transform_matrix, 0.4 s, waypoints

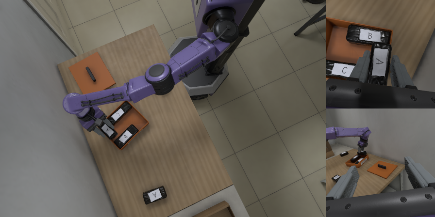R 498 -144 292, 45 89 -9, 89 -45 2, 94. L 577 520 103, -36 45 -82, 79 62 0, 42. Base. Camera 345 643 1118, -3 -18 -98, -99 12 0
right matrix: 0.025 0.893 0.450 0.498 0.090 -0.450 0.888 -0.144 0.996 0.018 -0.091 0.292; gripper: 0.094
left matrix: -0.502 0.788 -0.356 0.577 0.647 0.616 0.450 0.520 0.574 -0.004 -0.819 0.103; gripper: 0.042
base: 0.000 0.000 0.000

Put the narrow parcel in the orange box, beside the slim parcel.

right matrix: 0.024 0.893 0.450 0.498 0.089 -0.450 0.888 -0.144 0.996 0.018 -0.091 0.292
left matrix: -0.503 0.789 -0.353 0.577 0.647 0.615 0.451 0.521 0.573 -0.002 -0.820 0.100; gripper: 0.036
